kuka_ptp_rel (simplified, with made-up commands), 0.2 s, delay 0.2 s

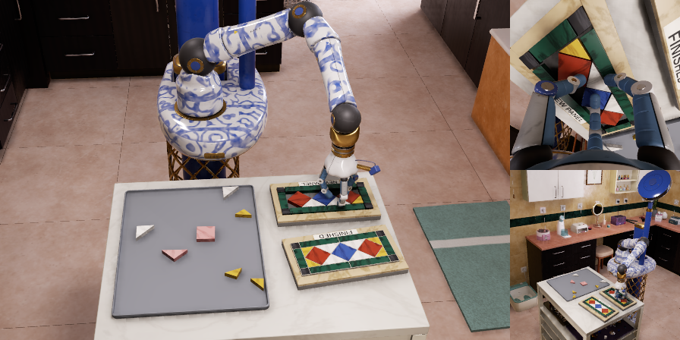R joints -82 61 -58 91 58 62 65, 423 372 866, 0 1 -100, 53 -85 -1, 32, tips 0 -24 147, 21 12 147, -20 12 147. Torso joints 547. Base. Camera 1767 33 2001, -79 6 -61, 7 100 1

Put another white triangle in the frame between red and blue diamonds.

PTP_REL {A1 0.69, A2 -2.89, A3 -1.21, A4 4.87, A5 -0.68, A6 -1.01, A7 -7.40}
GRIP(36.9)
